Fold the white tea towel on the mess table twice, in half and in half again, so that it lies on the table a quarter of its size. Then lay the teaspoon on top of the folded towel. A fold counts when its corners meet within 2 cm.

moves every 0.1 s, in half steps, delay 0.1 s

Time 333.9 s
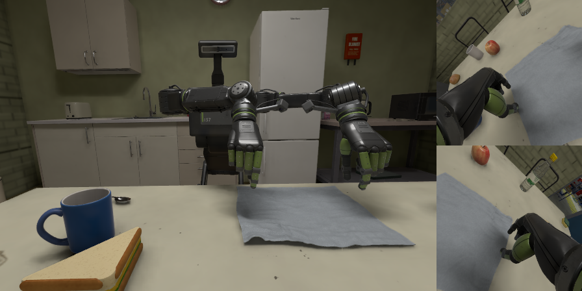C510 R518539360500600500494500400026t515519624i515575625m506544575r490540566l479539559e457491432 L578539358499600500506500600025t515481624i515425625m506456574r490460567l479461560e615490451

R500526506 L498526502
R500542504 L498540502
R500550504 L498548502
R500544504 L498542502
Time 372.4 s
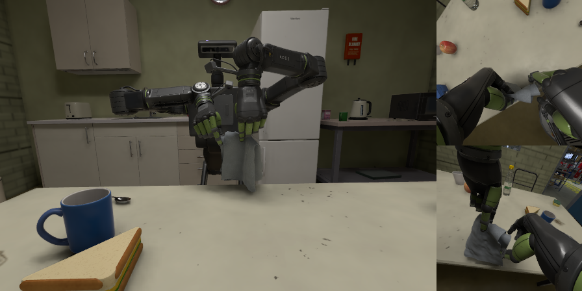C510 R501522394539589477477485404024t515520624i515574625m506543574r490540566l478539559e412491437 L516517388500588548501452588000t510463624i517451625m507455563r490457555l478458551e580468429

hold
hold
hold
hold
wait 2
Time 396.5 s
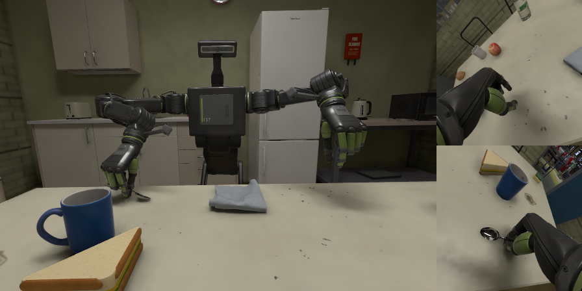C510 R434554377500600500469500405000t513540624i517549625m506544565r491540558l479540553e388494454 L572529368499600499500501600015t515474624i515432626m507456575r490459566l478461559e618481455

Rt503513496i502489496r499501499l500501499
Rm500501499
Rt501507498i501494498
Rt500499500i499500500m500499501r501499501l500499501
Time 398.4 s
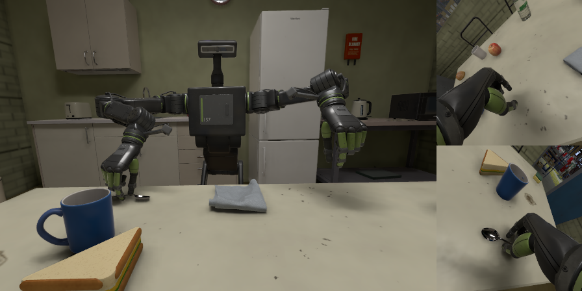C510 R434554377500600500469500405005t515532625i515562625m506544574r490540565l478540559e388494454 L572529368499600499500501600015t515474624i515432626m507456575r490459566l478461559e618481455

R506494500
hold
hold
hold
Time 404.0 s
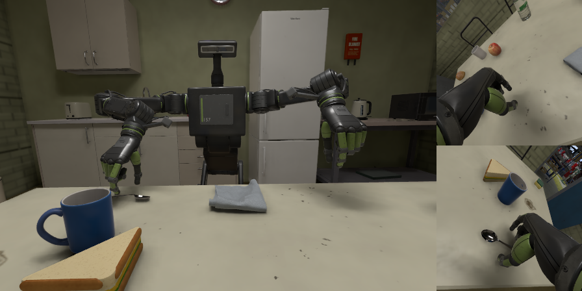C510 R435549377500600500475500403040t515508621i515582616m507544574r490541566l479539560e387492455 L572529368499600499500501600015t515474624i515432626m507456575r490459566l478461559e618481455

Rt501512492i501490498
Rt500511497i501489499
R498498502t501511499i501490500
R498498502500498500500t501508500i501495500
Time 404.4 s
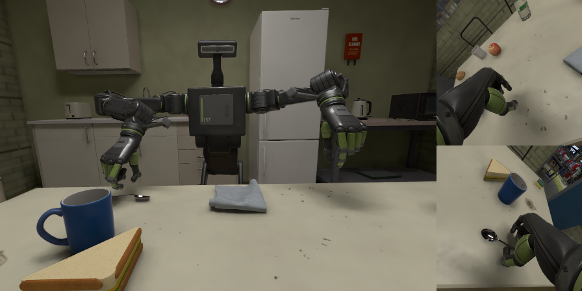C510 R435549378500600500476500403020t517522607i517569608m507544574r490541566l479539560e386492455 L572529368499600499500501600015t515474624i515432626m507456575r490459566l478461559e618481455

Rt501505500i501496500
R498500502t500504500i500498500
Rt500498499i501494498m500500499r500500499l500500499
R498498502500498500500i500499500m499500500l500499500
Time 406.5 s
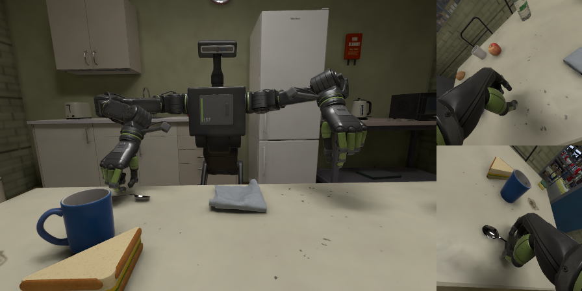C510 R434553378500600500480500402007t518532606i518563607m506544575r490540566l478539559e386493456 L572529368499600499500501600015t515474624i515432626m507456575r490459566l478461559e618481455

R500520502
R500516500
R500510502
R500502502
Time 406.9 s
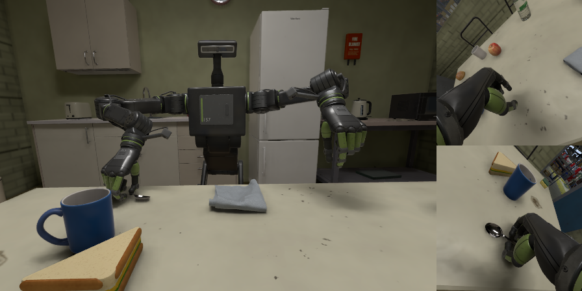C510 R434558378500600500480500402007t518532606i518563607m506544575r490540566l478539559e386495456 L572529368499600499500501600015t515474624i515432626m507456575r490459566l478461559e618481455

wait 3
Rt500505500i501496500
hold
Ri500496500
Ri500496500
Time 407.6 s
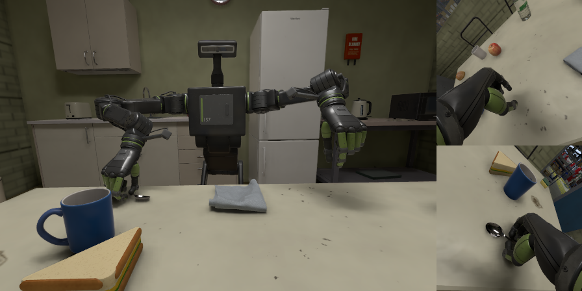C510 R434558378500600500480500402002t518535606i519560608m506544575r490540566l478539559e386496456 L572529368499600499500501600015t515474624i515432626m507456575r490459566l478461559e618481455

Ri500496500
Rt500501500i501495500
Rt500496500i501495500
Ri501495500
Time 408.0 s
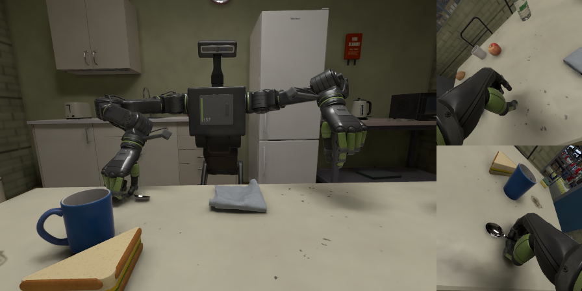C510 R434558378500600500480500402000t518537606i519555608m506543574r490540566l478539559e386496456 L572529368499600499500501600015t515474624i515432626m507456575r490459566l478461559e618481455

Rt500500499i500499499m500500499
Rt500505498i500498498m500500497r500500497l501500498
Rt500506498
Rm500500497r500500497l501500497
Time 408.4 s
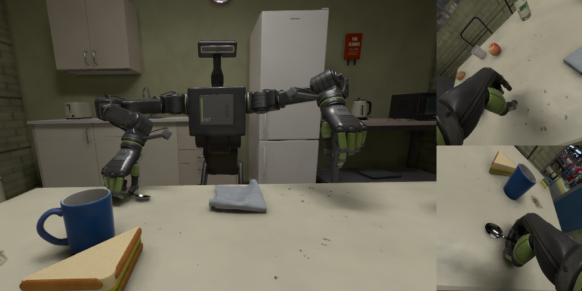C510 R434558378500600500480500402000t517535606i519553607m506544573r490540566l478539559e386496456 L572529368499600499500501600015t515474624i515432626m507456575r490459566l478461559e618481455

Rm500500497r500500497
Rm500500497r500500497l500500498
Ri501497499m500500497r500500497l500500498
R498500502m500500497r500500497l500501498
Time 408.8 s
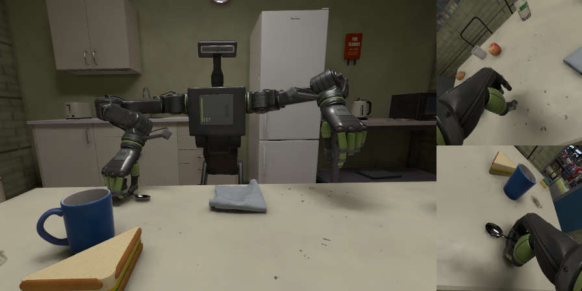C510 R434558378500600500480500402000t517537605i519553607m506544569r490540562l479539556e386496456 L572529368499600499500501600015t515474624i515432626m507456575r490459566l478461559e618481455

hold
Rm500500497r500501498l500501498
hold
hold
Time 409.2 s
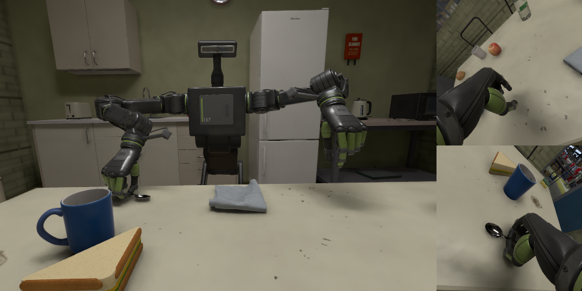C510 R434558378500600500480500402000t517537605i520553607m506544566r490540559l479540554e386496456 L572529368499600499500501600015t515474624i515432626m507456575r490459566l478461559e618481455

Rm500501499r499501499l500501499
hold
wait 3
R500494502
R500488502
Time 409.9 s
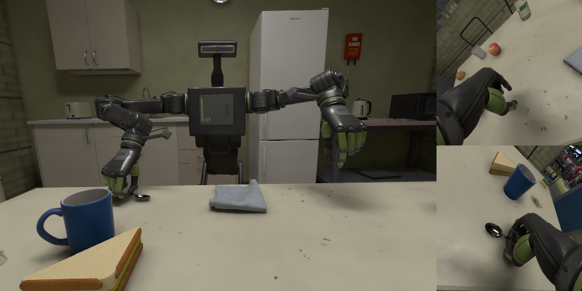C510 R434558378500600500480500402000t517537605i520552607m506545564r490542557l478542552e386496456 L572529368499600499500501600015t515474624i515432626m507456575r490459566l478461559e618481455

R500482500
R498480502
R498480502t501504499r500501500
R500482502
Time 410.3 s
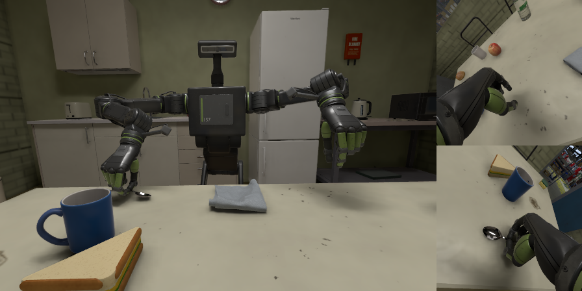C510 R434554378500600500480500402000t517537606i520552607m506545564r490542557l478542552e386494456 L572529368499600499500501600015t515474624i515432626m507456575r490459566l478461559e618481455

R500488502
hold
hold
R512488500500502500500
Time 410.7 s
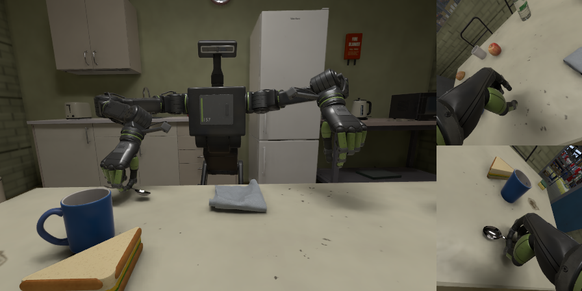C510 R434553378500600500480500402000t517538606i520552607m506545564r490542557l478542552e386493456 L572529368499600499500501600015t515474624i515432626m507456575r490459566l478461559e618481455

R526478501500506500500
R538474501500508500500
R546476500500510500500
R556482500500512500500
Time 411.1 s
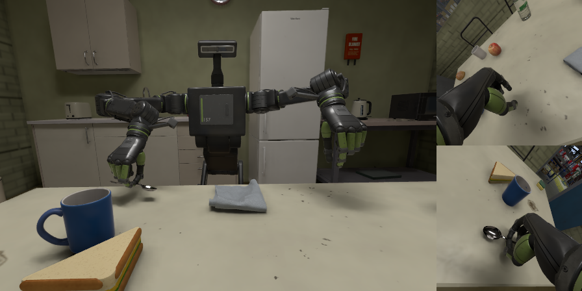C510 R440549378500600500475500403000t517538606i520552607m506545564r490542557l478542552e388492453 L572529368499600499500501600015t515474624i515432626m507456575r490459566l478461559e618481455

R560490500500514500500
R566494500498514500500
R568496501498516500500
R570498501500516500500
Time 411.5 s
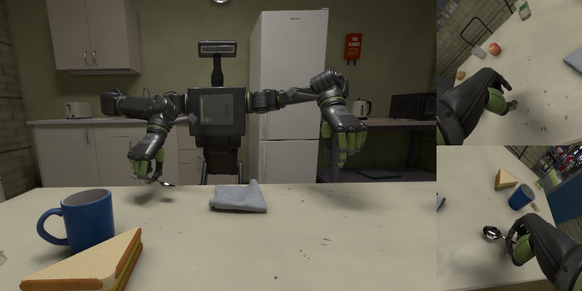C510 R454547377500600500465500406000t517538606i520552607m506545564r490542557l478542552e398491445 L572529368499600499500501600015t515474624i515432626m507456575r490459566l478461559e618481455

R568496501500516500500
R568496501500516500500
R568496501500516500500
R570498501500516500500
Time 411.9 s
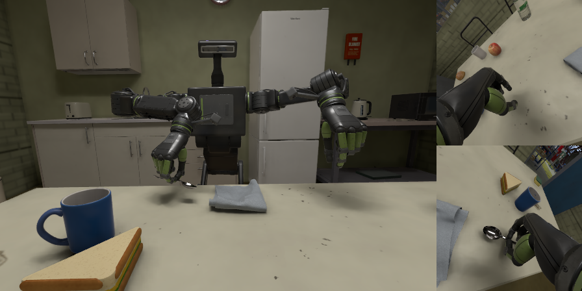C510 R470547377500600500454500411000t517538606i520552607m506545564r490542557l478542552e412492437 L572529368499600499500501600015t515474624i515432626m507456575r490459566l478461559e618481455

R568498501500516500500
R568496501498516500500
R568496501498516500500
R568496501500516500500
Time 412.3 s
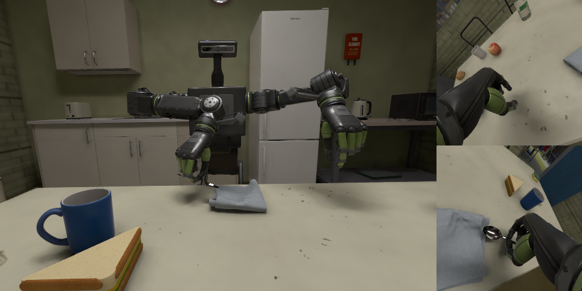C510 R485547377499600500443500418000t517538606i520552607m506545564r490542557l478542552e429492432 L572529368499600499500501600015t515474624i515432626m507456575r490459566l478461559e618481455

R568496501500516498500
R566498500498514498500
R560498500498514500500
R550500502498512500500
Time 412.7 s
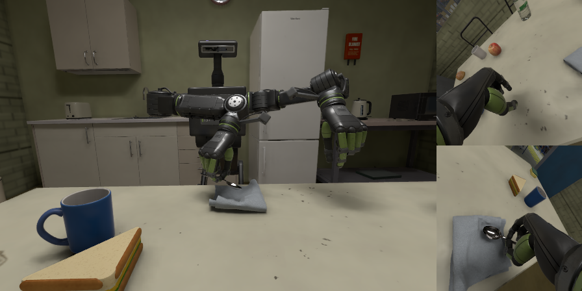C510 R502547376500600500433500426000t517538606i520552607m506545564r490542557l478542552e451493431 L572529368499600499500501600015t515474624i515432626m507456575r490459566l478461559e618481455

R540502502500508500500
R526508501500506500500
R516512501
R510514500
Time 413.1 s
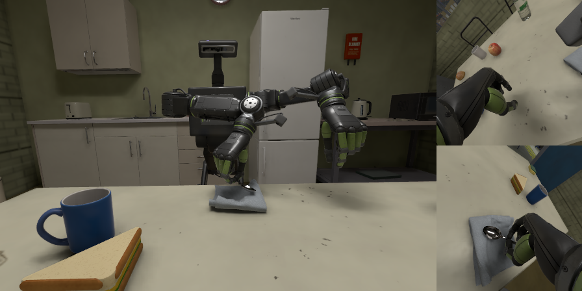C510 R508549376500600500430500429000t517538606i520552607m506545564r490542557l478542552e459494432 L572529368499600499500501600015t515474624i515432626m507456575r490459566l478461559e617481455

R508514500
R506516502
R506516502
R502510502
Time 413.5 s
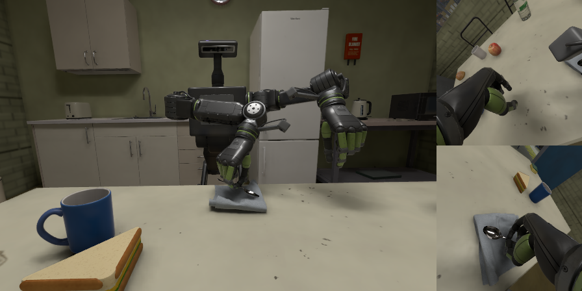C510 R511553376500600500430500429000t517538606i520552607m506545564r490542557l478542552e463496433 L572529368499600499500501600015t515474624i515432626m507456575r490459566l478461559e617481455

hold
hold
hold
R498496502500502500500
R498498502
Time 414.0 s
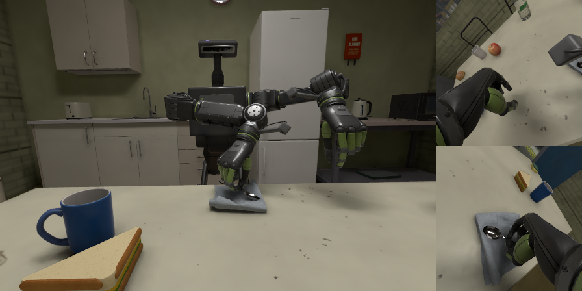C510 R511554376500600500430500429000t517538606i520552607m506545564r490542557l478542552e463497433 L572529368499600499500501600015t515474624i515432626m507456575r490459566l478461559e617481455

R498504502
R498510502
hold
hold
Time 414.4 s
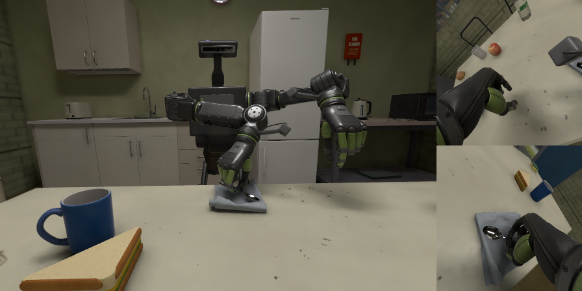C510 R510555376500600500429500430000t517538606i520552607m506545564r490542557l478542552e463497433 L572529368499600499500501600015t515474624i515432626m507456575r490459566l478461559e617481455

hold
Rt501502499i500498499
Rt499500500i500499500
Rt500498500i500502500
Rt500495500i500505500
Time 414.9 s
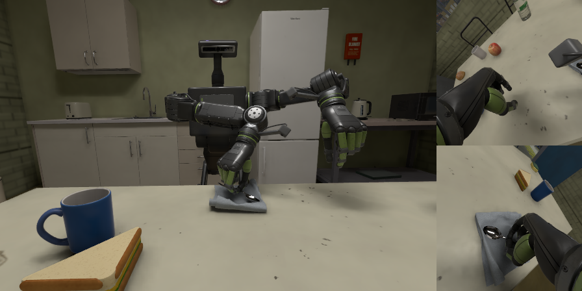C510 R511555376500600500429500430000t517537606i520552608m506545564r490542557l478542552e463497433 L572529368499600499500501600015t515474624i515432626m507456575r490459566l478461559e617481455

Rt500490500i499514500m500499502r500500502l500500502
Rt500492500i498512500m500499505r500500503l500498504
Rm500499507r500498506l500499503
Rt500499500i499502500m500500506l501498504
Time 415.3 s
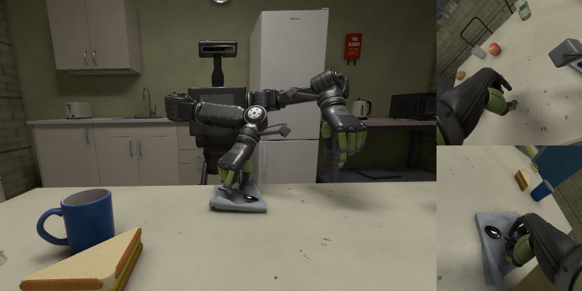C510 R511555376500600500429500430010t517529606i519564608m506544566r490542559l478541554e463497433 L572529368499600499500501600015t515474624i515432626m507456575r490459566l478461559e617481455

Rm500500505r500500502
Rr500500502l501499503
Rm500500502r500500502
Rl500500502
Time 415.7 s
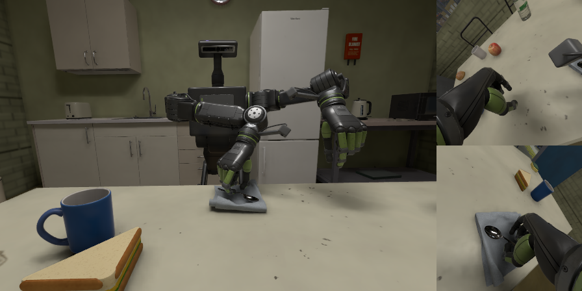C510 R510555376500600500429500430012t517528606i518566608m506543573r490541564l479539558e463497433 L572529368499600499500501600015t515474624i515432626m507456575r490459566l478461559e617481455

R498494502
R498490502
R498482502r500499501
R498472502
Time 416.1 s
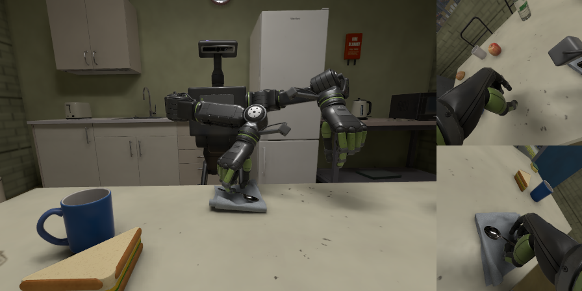C510 R511553376500600500429500430012t517528606i518566608m506543574r490541566l478539560e463496433 L572529368499600499500501600015t515474624i515432626m507456575r490459566l478461559e617481455

R498462502
R498454502
R490444508500496500500
R471434515500488500500
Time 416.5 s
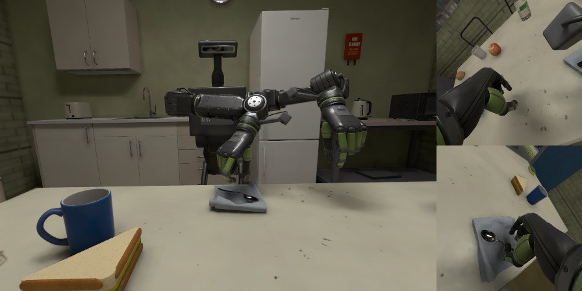C510 R510546376500600500429500429012t517528606i518566608m506543574r490540566l478539560e463493433 L572529368499600499500501600015t515474624i515432626m507456575r490459566l478461559e617481455

R453432520500480500500
R441438526500474500500e406474492
R437444528500472500500e404480498
R437448528502470500500e406472506
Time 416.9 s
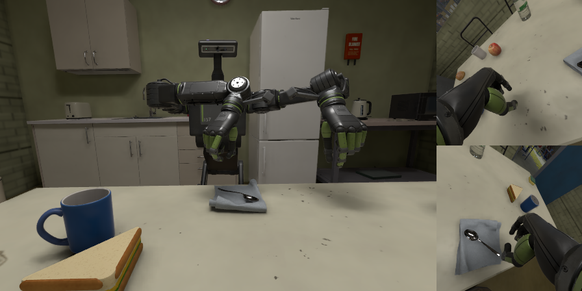C510 R500532380500600499442499419012t517528606i518566608m506543574r490540566l478539560e447485431 L572529368499600499500501600015t515474624i515432626m507456575r490459566l478461559e617481455

R445454526502474500500e420472511
R457464520502480500500e444482510
R473478513502488500500
R488490506
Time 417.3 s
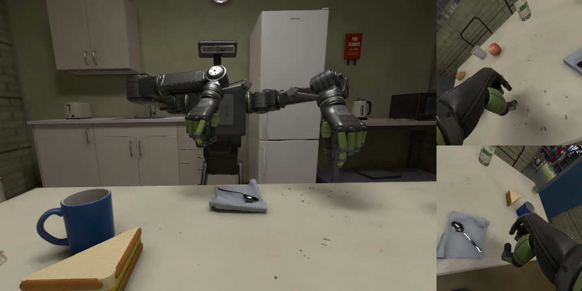C510 R489523385500600500457500410012t517528606i518566608m506543574r490540566l478539560e429480433 L572529368499600499500501600015t515474624i515432626m507456575r490459566l478461559e618481455

hold
hold
hold
hold
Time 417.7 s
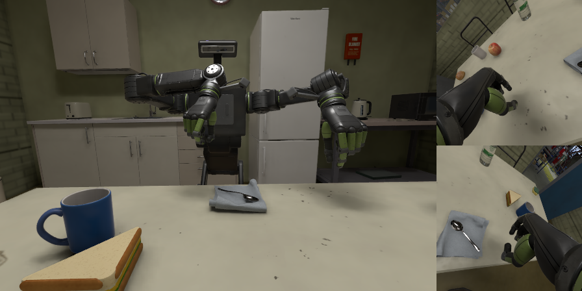C510 R489523385500600500458500409012t517528606i518566608m506543574r490540566l478539560e427480433 L572529368499600499500501600015t515474624i515432626m507456575r490459566l478461559e618481455

hold
hold
hold
hold
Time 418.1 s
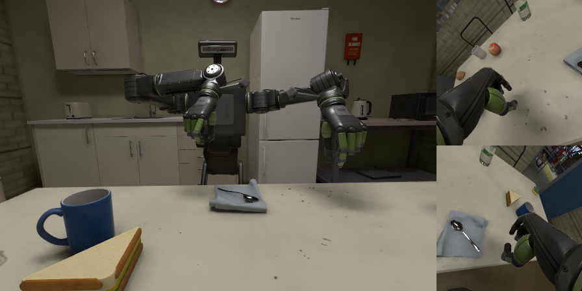C510 R489523385500600500458500409012t517528606i518566608m506543574r490540566l478539560e427480433 L572529368499600499500501600015t515474624i515432626m507456575r490459566l478461559e618481455

hold
hold
hold
hold
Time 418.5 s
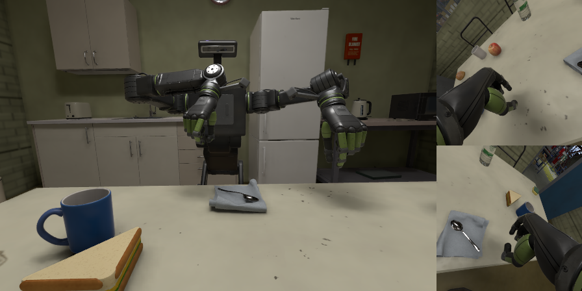C510 R489523385500600500457500409012t517528606i518566608m506543574r490540566l478539560e427480433 L572529368499600499500501600015t515474624i515432626m507456575r490459566l478461559e618481455

done
